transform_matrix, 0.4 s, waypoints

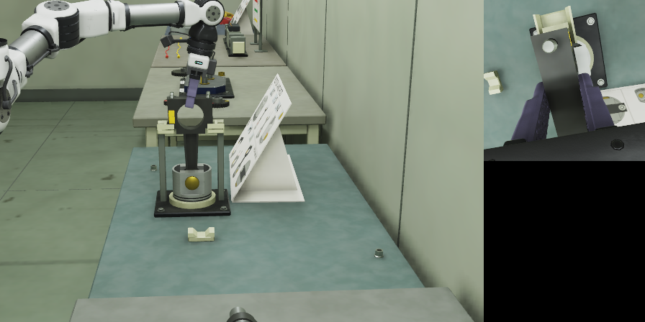R 605 494 275, -21 -1 -98, -1 100 0, 30. Base. Camera 621 -1170 641, 6 95 -30, 100 -7 0
matrix: -0.977 -0.009 -0.213 0.605 -0.007 1.000 -0.006 0.494 0.213 -0.004 -0.977 0.275; gripper: 0.030
base: 0.000 0.000 0.000

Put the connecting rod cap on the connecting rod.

matrix: -0.977 -0.009 -0.213 0.605 -0.008 1.000 -0.006 0.494 0.213 -0.004 -0.977 0.274; gripper: 0.042
